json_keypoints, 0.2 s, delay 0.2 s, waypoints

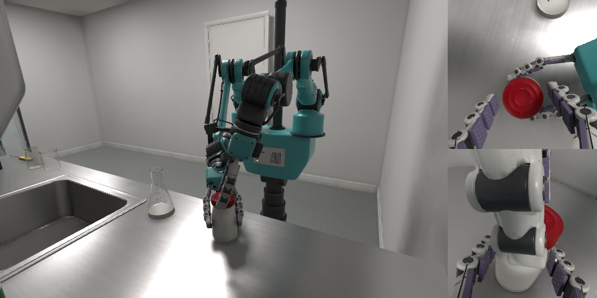R 817 148 53, 74 51 -44, 57 -82 0, 63. L 812 147 121, 15 -30 -94, -89 -46 0, 74. Camera 1255 424 387, -82 -50 -28, -51 86 -4
{"right": {"points": [728.1, 86.9, 105.8, 793.2, 182.0, 52.8, 840.1, 114.1, 52.6]}, "left": {"points": [794.1, 183.3, 234.1, 770.6, 125.3, 121.4, 854.1, 168.6, 121.0]}}

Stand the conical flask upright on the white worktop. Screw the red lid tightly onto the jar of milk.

{"right": {"points": [727.6, 87.4, 104.9, 797.4, 176.5, 52.4, 836.0, 120.0, 52.3]}, "left": {"points": [771.3, 157.0, 233.7, 797.9, 100.2, 121.1, 823.7, 190.7, 120.8]}}
